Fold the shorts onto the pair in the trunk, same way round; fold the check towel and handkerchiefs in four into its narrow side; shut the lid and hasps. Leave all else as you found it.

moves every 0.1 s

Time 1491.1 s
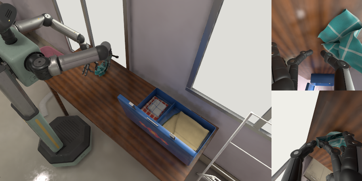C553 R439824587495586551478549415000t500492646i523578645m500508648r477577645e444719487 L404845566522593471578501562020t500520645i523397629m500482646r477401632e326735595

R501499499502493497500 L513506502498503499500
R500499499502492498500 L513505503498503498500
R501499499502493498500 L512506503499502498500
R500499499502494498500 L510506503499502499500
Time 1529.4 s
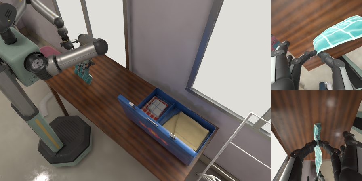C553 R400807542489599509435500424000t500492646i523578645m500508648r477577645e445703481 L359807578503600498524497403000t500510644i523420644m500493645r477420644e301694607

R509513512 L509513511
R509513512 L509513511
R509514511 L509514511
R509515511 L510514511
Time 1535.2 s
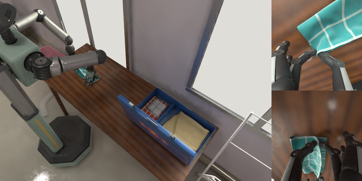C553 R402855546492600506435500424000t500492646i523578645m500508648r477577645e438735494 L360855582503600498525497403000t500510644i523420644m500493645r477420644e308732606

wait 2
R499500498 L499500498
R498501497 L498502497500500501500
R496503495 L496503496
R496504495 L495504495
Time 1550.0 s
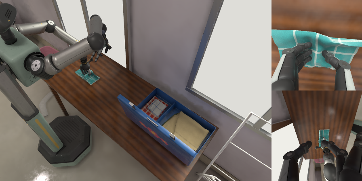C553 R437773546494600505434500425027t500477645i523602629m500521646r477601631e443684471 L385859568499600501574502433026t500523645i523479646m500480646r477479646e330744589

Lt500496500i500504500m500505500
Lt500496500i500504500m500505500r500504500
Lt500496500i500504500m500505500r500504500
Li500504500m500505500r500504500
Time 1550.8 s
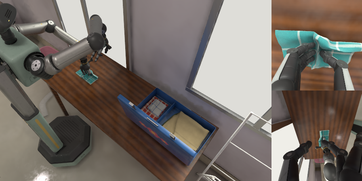C553 R437773546494600505434500425027t500477645i523602629m500521646r477601631e443684471 L385860569498600502574502433008t500516644i523488646m500490646r477488646e330744589

Lt500497501i500504501m500504501r500504501
L497503500t500496500i500504500m500505500r500504500
Lt500496500i500505500m500505500r500505500
Lt500495500i500505500m500506500r500505500
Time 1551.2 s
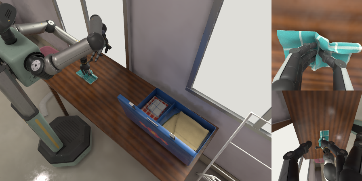C553 R437773546494600505434500425027t500477645i523602629m500521646r477601631e443684471 L385859569498600502574502433002t500514645i523491647m500494647r477492647e330744589

Lt500501500i500505500m500501500r500505500
L498503500i500505500r500505500
Lt500499500i500503500m500502499r500502500
Lt500493498i500502499m500505498r500502499
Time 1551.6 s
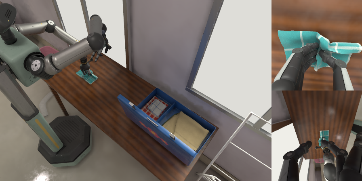C553 R437773546494600505434500425027t500477645i523602629m500521646r477601631e443684471 L385859569498600502574502433001t500514645i523497647m500495647r477497647e330744589

Lt500489496i500503498m500507498r500503498
Lt500486494i500505497m500509496r500505497
L497502500
hold
L498503500i500501499
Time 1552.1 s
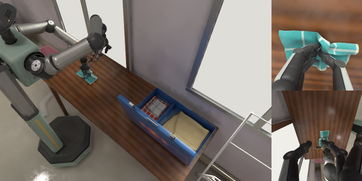C553 R437773546494600505434500425027t500477645i523602629m500521646r477601631e443684471 L385859569498600502574502433000t500512644i523501644m500494647r477501644e330744589

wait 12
L497503500
hold
hold
hold
hold
hold
hold
hold
hold
L497501500
L497499500
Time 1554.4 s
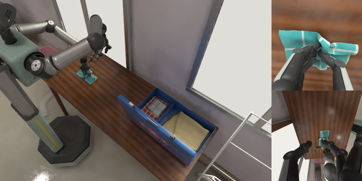C553 R437773546494600505434500425027t500477645i523602629m500521646r477601631e443684471 L385859568498600502574502433000t500512644i523501644m500494647r477502644e330744589

L498496500
L499493500
L499489500
L498487500
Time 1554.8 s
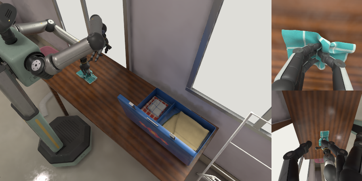C553 R437773547494600505434500425027t500477645i523602629m500521646r477601631e443684471 L385858569498600502574503433000t500511644i523501644m500493647r477502644e330742590

L498485500
L499483500
L499481500
L499481500
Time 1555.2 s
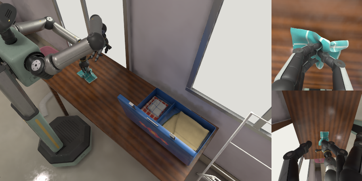C553 R437773546494600505434500425027t500477645i523602629m500521646r477601631e443684471 L385850569498600502574503433000t500511644i523501644m500493647r477502644e329738592

L499481499
L499480499499499500500
L498479500499495500500
L498479501500491500500
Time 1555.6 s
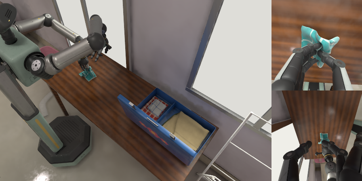C553 R437773546494600505434500425027t500477645i523602629m500521646r477601631e443684471 L385842568498600501575502434000t500511644i523501644m500493647r477502644e328733594

L498479501500490500500
L498478500499490499500
L498477500499489499500
L497477501500489500500
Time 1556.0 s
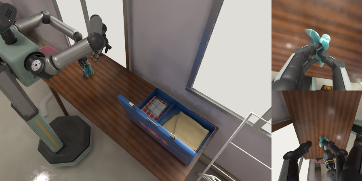C553 R437773546494600505434500425027t500477645i523602629m500521646r477601631e443684471 L384832569499600500586501449000t500511644i523501644m500493647r477502644e325729597

L497479501499490500500
L497481501499492500500e499486503
L498484500500493500500e501484501
L498487500500494499500e501487501
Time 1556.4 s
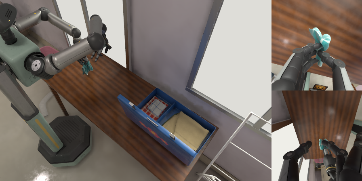C553 R437773547494600505434500425027t500477645i523602629m500521646r477601631e443684471 L384823569499600500592501461000t500510644i523501644m500493647r477502644e324723599

L498490500500496500500
L498492500500497500500
hold
hold
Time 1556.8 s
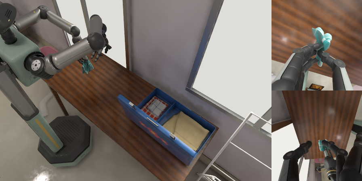C553 R437773546494600505434500425027t500477645i523602629m500521646r477601631e443684471 L384820569500600500594500465000t500510644i523501644m500493647r477502644e323720599

hold
hold
hold
hold
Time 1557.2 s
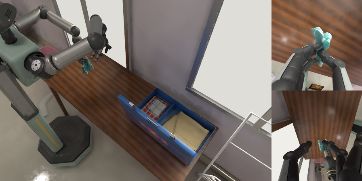C553 R437773546494600505434500425027t500477645i523602629m500521646r477601631e443684471 L384820569500600500594500465000t500510644i523501644m500493647r477502644e323720599

hold
hold
hold
hold
Lt500497500i500494502m500502498r500495501
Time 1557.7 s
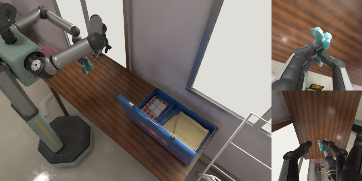C553 R437773546494600505434500425027t500477645i523602629m500521646r477601631e443684471 L384820569500600500594500465000t500510644i523501644m500493647r477502644e323720599

hold
Lm500503498r500495502
Lt500498500i500494502m500505498r500494502
Li500496501r500494502
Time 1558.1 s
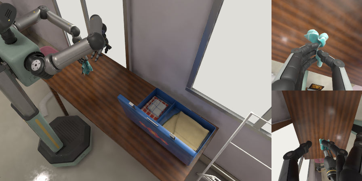C553 R437773546494600505434500425027t500477645i523602629m500521646r477601631e443684471 L384820569500600500594500465000t500510645i523496646m500492647r477497645e323720599

hold
hold
hold
hold
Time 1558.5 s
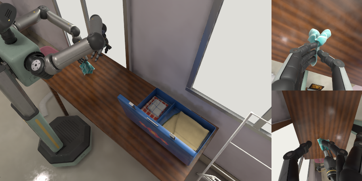C553 R437773546494600505434500425027t500477645i523602629m500521646r477601631e443684471 L384820569500600500594500465000t500510645i523492647m500492647r477492647e323720599

hold
hold
hold
hold
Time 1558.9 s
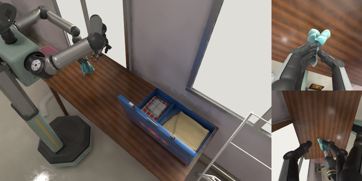C553 R437773546494600505434500425027t500477645i523602629m500521646r477601631e443684471 L384820569500600500594500465000t500510645i523492647m500492647r477492647e323720599

hold
L499499499500499500500
L499498499500497500500
L498496500500495500500
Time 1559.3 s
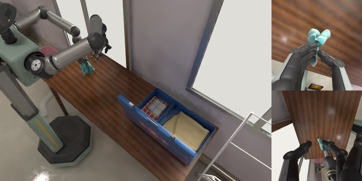C553 R437773546494600505434500425027t500477645i523602629m500521646r477601631e443684471 L384820569500600500594500467000t500510645i523492647m500492647r477492647e324720599

L498495500500493499500e501493501
L498494500500492499500e501488500
Re500501503 L497493499500491500500e501491499
Re500501503 L498492500499489500500e501490499
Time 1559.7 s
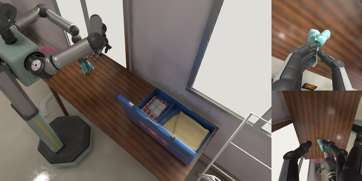C553 R437773547494600505434500425027t500477645i523602629m500521646r477601631e443684471 L383818569500600500598500479000t500510645i523492647m500492647r477492647e323716600

R499500499 L498493500499487500500e501488499
L497492500500486500500
L497491500500487500500
L497491500500486500500
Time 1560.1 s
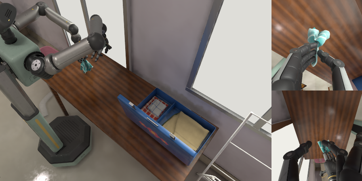C553 R437773546494600505434500425027t500477645i523602629m500521646r477601631e443684471 L383815569500600500600500496000t500510645i523492647m500492647r477492647e323713600

L497492500500486500500e500493499
L498492500500487500500e501487498
L498491499500487500500e501491499
L498490499499486500500e498496501
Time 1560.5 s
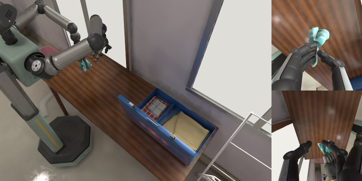C553 R437773546494600505434500425027t500477645i523602629m500521646r477601631e443684471 L383811569500600500598500520000t500510645i523492647m500492647r477492647e322709600

L497492500499486500500
L497492501500487500500
L498491500500487500500e499492500
L497492499500487500500e501488498
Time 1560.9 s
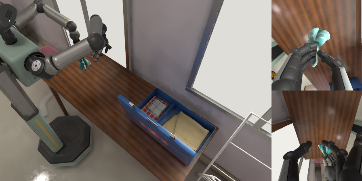C553 R437773546494600505434500425027t500477645i523602629m500521646r477601631e443684471 L382808570500600499593500537000t500510645i523492647m500492647r477492647e321707600

L498491500500487500500e501491498
L498492500500486501500e500497500
L497492500500486500500e498498501
L497492500500486500500e498491500
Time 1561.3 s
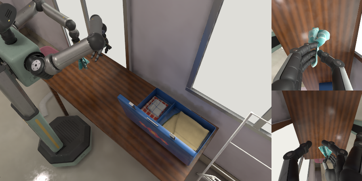C553 R437773546494600505434500425027t500477645i523602629m500521646r477601631e443684471 L382805570500600500583500556000t500510645i523492647m500492647r477492647e321704600

L497492500500487500500e500489498
L498491499500487500500e499491499
L498491499499487500500
L498492500499488500500
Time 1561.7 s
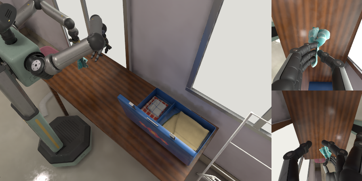C553 R437773546494600505434500425027t500477645i523602629m500521646r477601631e443684471 L381801570500600499568500574000t500510645i523492647m500492647r477492647e320700600

L498493500500489500500
L498495500500491500500e500496499
L498495500500493500500e501494498
L498496499500495500500e501493498
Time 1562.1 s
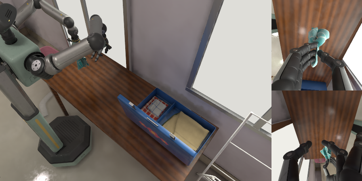C553 R437773546494600505434500425027t500477645i523602629m500521646r477601631e443684471 L381799570500600499557500582000t500510645i523492647m500492647r477492647e319699600

L498497499500497500500e502493497
L498498500500498500500e501496498
hold
hold
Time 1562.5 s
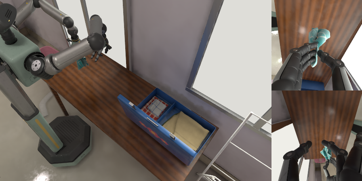C553 R437773546494600505434500425027t500477645i523602629m500521646r477601631e443684471 L381798570500600500554500584000t500510645i523492647m500492647r477492647e319696599

hold
hold
hold
hold
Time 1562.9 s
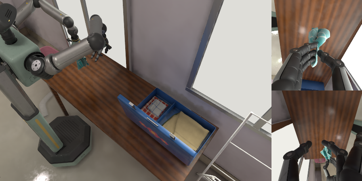C553 R437773546494600505434500425027t500477645i523602629m500521646r477601631e443684471 L381798570500600499554500584000t500510645i523492647m500492647r477492647e319696599

hold
hold
R497502500501500501500t500498500m500501500
R496506499502500502500t500495500m500505500
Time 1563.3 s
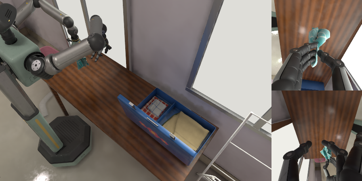C553 R437774547494600505434500425027t500477645i523602629m500522646r477601631e443685471 L381798570500600499554500584000t500510645i523492647m500492647r477492647e319696599

R495510499503500504500t500493500m500506500
R494512499505499505500
R493515499506499506500m500503500
R491519499507499508500
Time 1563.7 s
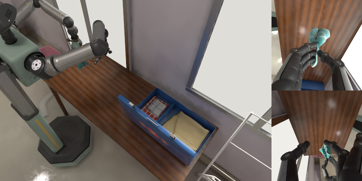C553 R435781547485598513435500424039t500471645i523602629m500527646r477601631e446690466 L381798570500600499554500584000t500510645i523492647m500492647r477492647e319696599

R490523500508499510500
R489525500509499511500
R488525500510499511500
R487525501510499511500
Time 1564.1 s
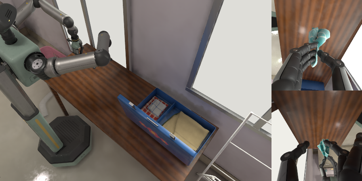C553 R430792547469592525436499423040t500470645i523602629m500528646r477601631e450701458 L381798570500600499554500584000t500510645i523492647m500492647r477492647e319696599

R486524502509499511500e505522487
R486523502509499512500e504522489
R486522502510499511500e502524490
R486522502510499511500
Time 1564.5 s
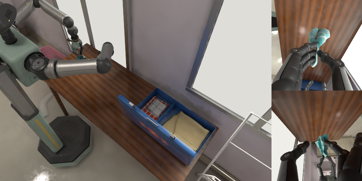C553 R424802549453581537438500422040t500470645i523602629m500528646r477601631e451711452 L381798570500600499554500584000t500510645i523492647m500492647r477492647e319696599

R486522503509499512500
R486520504509499512500
R485520504509499512500
R484520504509499511500
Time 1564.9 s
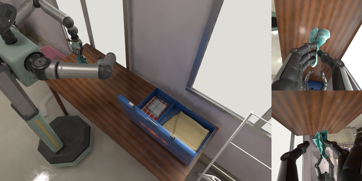C553 R418811551439565545439499420040t500470645i523602629m500528646r477601631e451722451 L381798570500600500554500584000t500510645i523492647m500492647r477492647e319696599

R483520505509499511500
R483518506509499511500
R485516505508499511500
R487513504507499509500
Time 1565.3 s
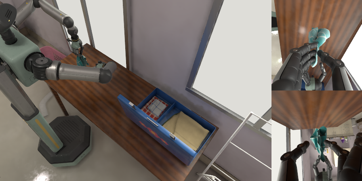C553 R412819553429549551441499419040t500470645i523602629m500528646r477601631e450734453 L381798570500600500554500584000t500510645i523492647m500492647r477492647e319696599

R488511504506500507500
R489508504505500506500
R492506503504500505500
R494504502503500503500
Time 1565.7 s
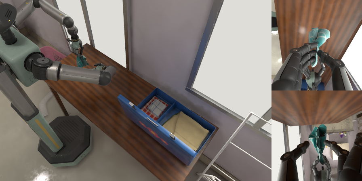C553 R408823555425539554442500419040t500470645i523602629m500528646r477601631e448742455 L381798570500600500554500584000t500510645i523492647m500492647r477492647e319696599

hold
R498500500
R499499500500500500500
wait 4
R498499500
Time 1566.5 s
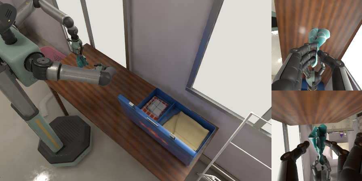C553 R408823555425538554442500419040t500470645i523602629m500528646r477601631e448743455 L381798570500600499554500584000t500510645i523492647m500492647r477492647e319696599

R498499501
hold
hold
hold
R497499501
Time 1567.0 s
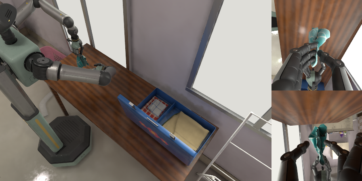C553 R408823555425538554442500419040t500470645i523602629m500528646r477601631e448743455 L381798570500600499554500584000t500510645i523492647m500492647r477492647e319696599

R495499502500500501500
R492499503501499501500
R491500505501499501500
R489500506
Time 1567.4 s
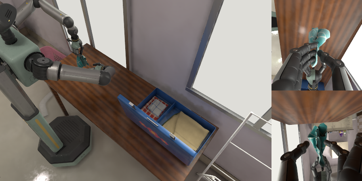C553 R405823557424536553443500418040t500470645i523602629m500528646r477601631e447744457 L381798570500600500554500584000t500510645i523492647m500492647r477492647e319696599

R487500507501499501500
R487499507501499502500
R487499508501499502500
R487499508
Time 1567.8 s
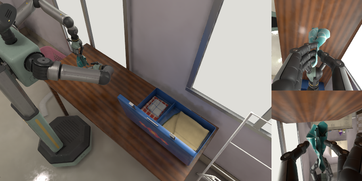C553 R400823561422533553444500417040t500470645i523602629m500528646r477601631e446746460 L381798570500600500554500584000t500510645i523492647m500492647r477492647e319696599

R487500507501499501500
R488500506
R490500505501500501500
R493499504501500501500
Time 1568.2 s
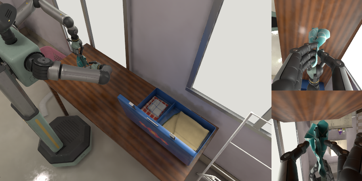C553 R396824563421532552445500417040t500470645i523602629m500528646r477601631e445749462 L381798570500600499554500584000t500510645i523492647m500492647r477492647e319696599

R495499503
R496499502
hold
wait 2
Rt500503500m500497500r500502498
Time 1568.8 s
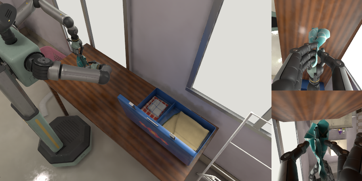C553 R394824564421531552445500417040t500470645i523602629m500528646r477601631e444749463 L381798570500600499554500584000t500510645i523492647m500492647r477492647e319696599

Rt500505500m500495500
hold
Rt500505500m500495500
Rt500505500m500495500
